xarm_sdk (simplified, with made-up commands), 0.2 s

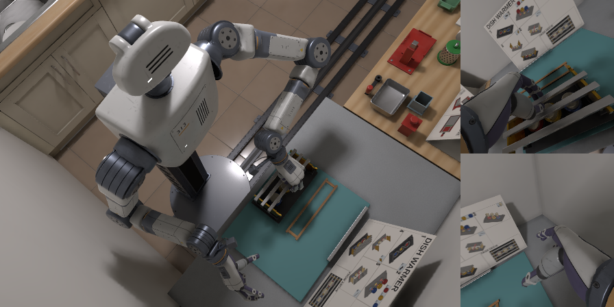R 471 -245 206, 57 42 -70, 58 -82 -2, 96, tips 15 -11 123, 23 104 125, 7 105 125, -10 40 66, -22 39 60. L 403 84 106, 6 -6 -100, -99 13 -6, 12, tips 15 -33 124, 23 -61 125, 7 -60 126, -10 -43 56, -22 -42 51. Base. Camera 510 -263 1421, -25 24 -94, 84 54 -9
right.set_servo_cartesian([471.5, -244.6, 206.4, -178.2, -45.4, 33.9])
right.set_gripper_position(850)
right.move_thumb(14.8, -10.9, 123.4)
right.move_index(23.3, 104.0, 124.9)
right.move_middle(6.6, 104.7, 125.4)
right.move_ring(-10.1, 40.5, 66.1)
right.move_little(-21.5, 38.7, 59.7)
left.set_servo_cartesian([403.2, 84.2, 105.8, -176.4, -2.8, -97.9])
left.set_gripper_position(108)
left.move_thumb(14.6, -33.4, 124.3)
left.move_index(23.4, -60.9, 125.1)
left.move_middle(6.5, -60.4, 125.8)
left.move_ring(-10.0, -43.2, 55.7)
left.move_little(-21.8, -41.6, 50.8)
base.move(0.0, 0.0, 0.0)

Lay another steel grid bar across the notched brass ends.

right.set_servo_cartesian([471.3, -244.6, 206.7, -178.2, -45.4, 33.9])
right.move_thumb(14.8, -11.1, 123.9)
right.move_index(23.3, 104.1, 125.2)
right.move_middle(6.6, 104.9, 125.4)
right.move_ring(-10.1, 40.6, 66.2)
right.move_little(-21.3, 38.6, 59.7)
left.set_servo_cartesian([403.2, 84.2, 107.8, -176.6, -2.8, -97.9])
left.set_gripper_position(121)
left.move_thumb(14.5, -32.7, 124.3)
left.move_index(23.4, -59.9, 125.1)
left.move_middle(6.4, -61.0, 125.8)
left.move_ring(-10.1, -43.5, 55.5)
left.move_little(-21.4, -41.6, 50.7)
base.move(0.0, 0.2, 0.0)
